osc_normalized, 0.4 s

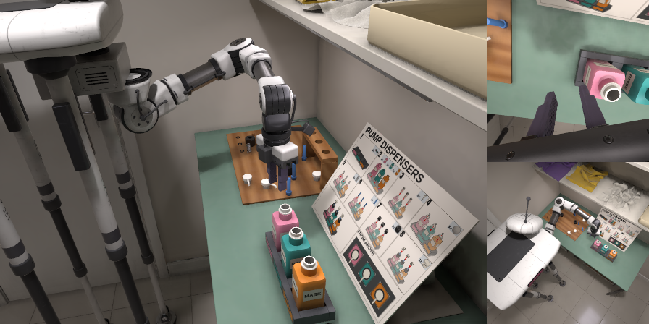R 588 -263 175, 0 0 -100, 37 -93 0, 32. Base. Camera 406 -1012 703, 11 85 -52, 98 -17 -6

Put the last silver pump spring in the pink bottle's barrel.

[0.002, 0.602, -0.081, 0.000, 0.000, 0.000, 0.42, 0.000, 0.000, 0.000]
